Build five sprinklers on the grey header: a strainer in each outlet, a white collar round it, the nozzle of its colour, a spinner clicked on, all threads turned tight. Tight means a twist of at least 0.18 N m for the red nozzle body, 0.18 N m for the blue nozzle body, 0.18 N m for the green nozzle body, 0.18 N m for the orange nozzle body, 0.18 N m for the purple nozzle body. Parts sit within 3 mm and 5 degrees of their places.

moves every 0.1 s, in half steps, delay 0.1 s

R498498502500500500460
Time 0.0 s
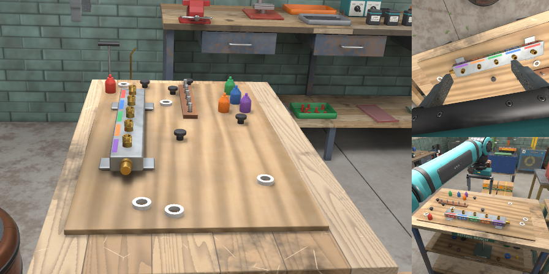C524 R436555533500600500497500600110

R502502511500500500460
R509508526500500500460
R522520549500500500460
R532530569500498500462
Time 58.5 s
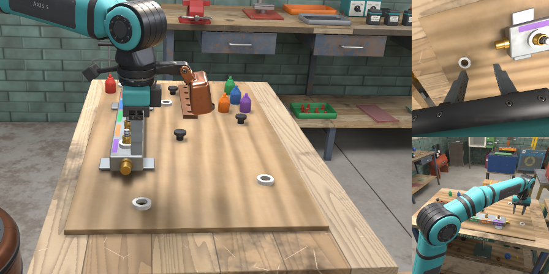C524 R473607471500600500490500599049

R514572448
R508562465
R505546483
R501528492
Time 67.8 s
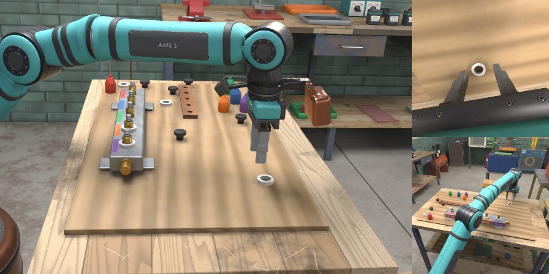C524 R535618491500600500490500599048

R511524498
R502510500
hold
hold
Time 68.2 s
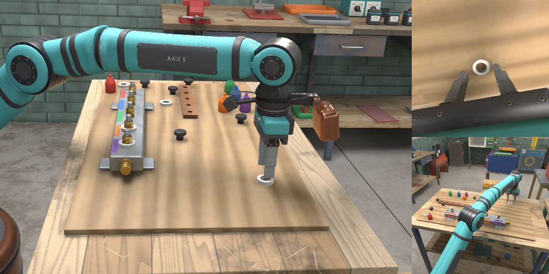C524 R538623490500600500490500599048

R498502502
R499516504
R499532506
R499532506
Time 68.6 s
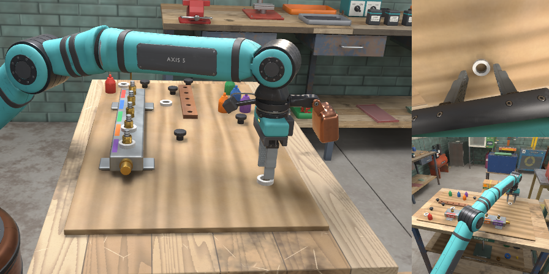C524 R538625490500600500490500599048

R497522504
R498508502
hold
hold
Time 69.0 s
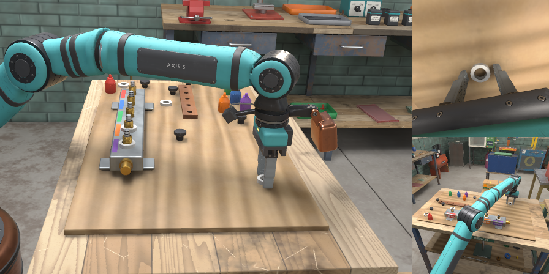C524 R538630490500600500490500599048

R498496502500500500478
hold
hold
hold
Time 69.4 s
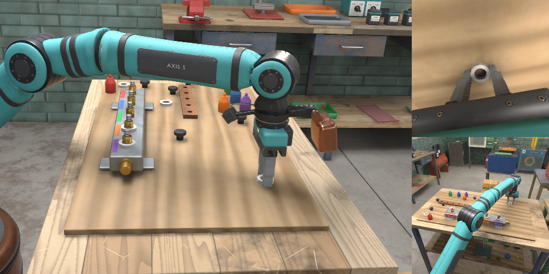C524 R538630490500600500490500599035

R495488505
R490474508
R474460520
R451450534
R430448550
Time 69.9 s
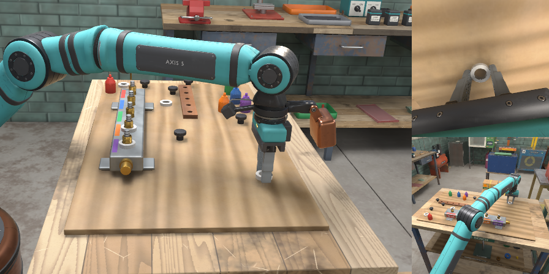C524 R537627492500600500490500599035

R414448562
R404452570
R401456574
R399458573
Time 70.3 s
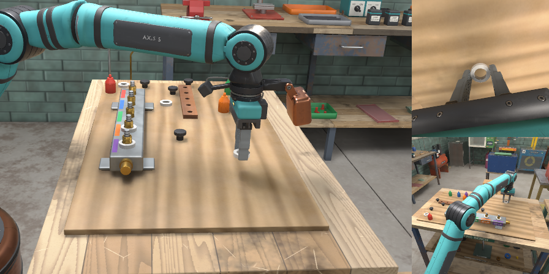C524 R523618501500600500490500599035

R399462573
R399464573
R399466575
R397466575
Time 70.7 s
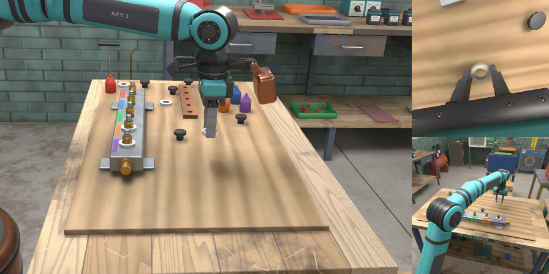C524 R506612514500600500490500599035

R397468573
R397472573
R397474575
R397478575
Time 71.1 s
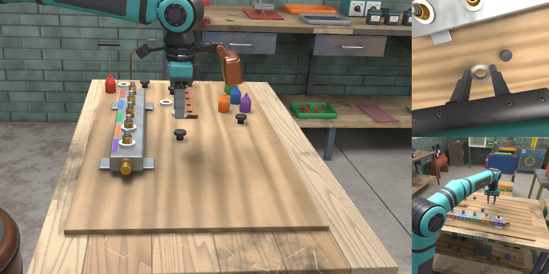C524 R486607529500600500490500599035

R395478574
R400484571
R409492567
R425504555
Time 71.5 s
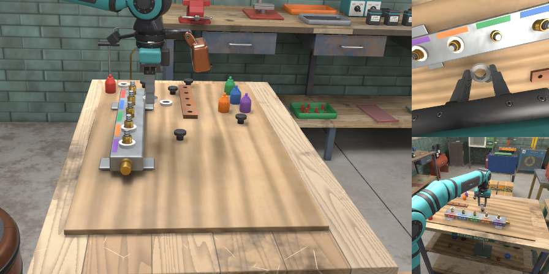C524 R470604540501600500490500599035

R446516539
R467522523
R484520511
R493512505
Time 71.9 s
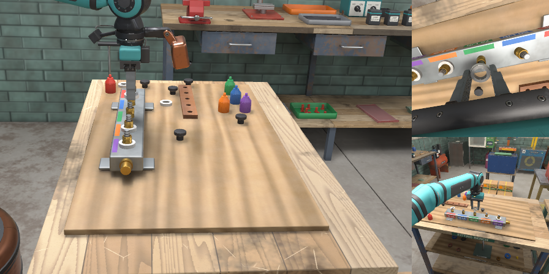C524 R460606548500600500490500599035

hold
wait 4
R498496500
R498498498
hold
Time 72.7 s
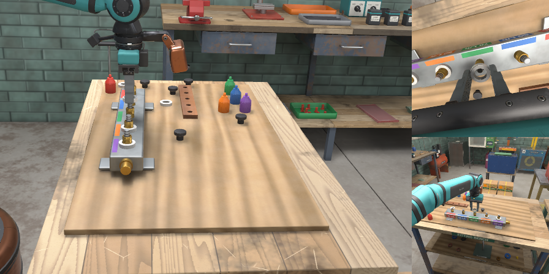C524 R459608548500600500490500599035

R498498500
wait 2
R498500500
R498504500
R498510500
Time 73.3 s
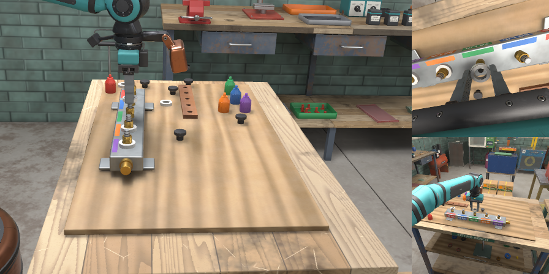C524 R459608548500600500490500599035

R498512502
R498512502
R498510502
R498510500
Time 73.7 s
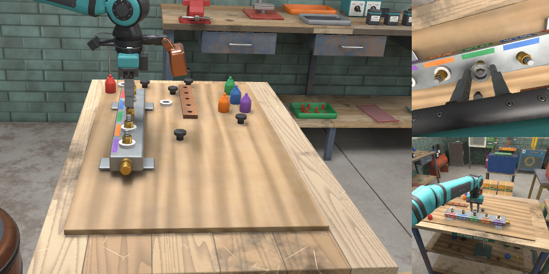C524 R459610548500600500490500599035

R498512500
R498512500
R498512502
R498512502
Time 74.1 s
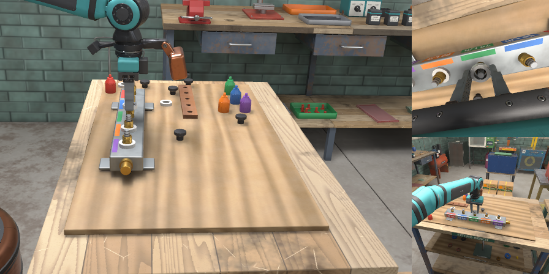C524 R459613548500600500490500599035

R498512502
R500512500
R500510500
R498510502
